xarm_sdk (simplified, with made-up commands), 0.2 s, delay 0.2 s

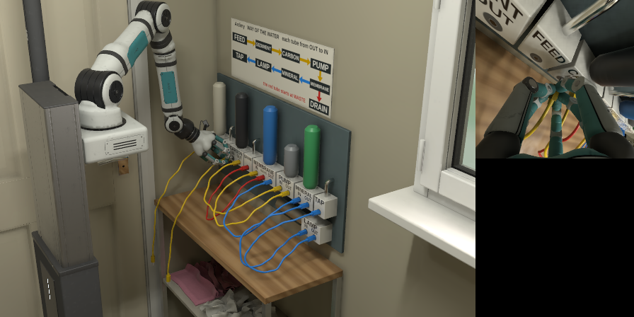R 592 175 1005, 72 -22 -66, -25 -97 5, 10, tips 0 -11 142, 14 -4 144, 5 12 144, -6 15 145, -13 -7 144. Base. Camera -578 -1834 1956, 48 79 -38, 85 -52 -1
arm.set_servo_cartesian([591.8, 174.9, 1004.7, 175.9, -48.5, -11.7])
arm.set_gripper_position(55)
arm.move_thumb(0.0, -10.5, 142.4)
arm.move_index(14.1, -4.4, 143.7)
arm.move_middle(5.2, 11.5, 143.6)
arm.move_ring(-6.1, 14.8, 144.8)
arm.move_little(-12.5, -6.9, 144.4)
base.move(0.0, 0.0, 0.0)

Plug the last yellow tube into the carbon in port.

arm.set_servo_cartesian([595.3, 173.0, 1002.4, 175.9, -48.5, -11.7])
arm.set_gripper_position(121)
arm.move_thumb(0.0, 11.0, 126.1)
arm.move_index(-23.1, 7.2, 107.0)
arm.move_middle(-8.8, -22.5, 111.6)
arm.move_ring(12.3, -18.3, 113.2)
arm.move_little(19.6, 12.1, 113.3)
